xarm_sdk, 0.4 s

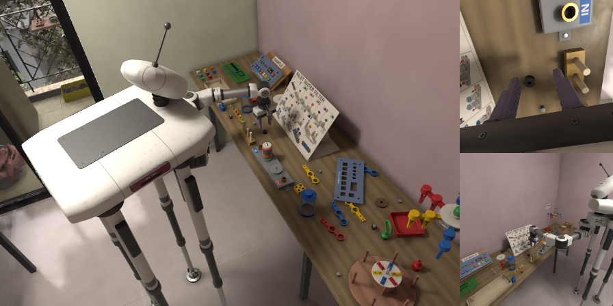R 754 125 114, 0 1 -100, -97 24 0, 46. Base. Camera -228 -920 1334, 41 58 -70, 76 -65 -10
arm.set_servo_cartesian([753.8, 125.0, 114.2, -180.0, 0.4, -103.8])
arm.set_gripper_position(355)
base.move(0.0, 0.0, 0.0)

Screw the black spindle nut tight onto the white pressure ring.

arm.set_servo_cartesian([790.6, 167.5, 79.8, -179.2, 0.7, -70.9])
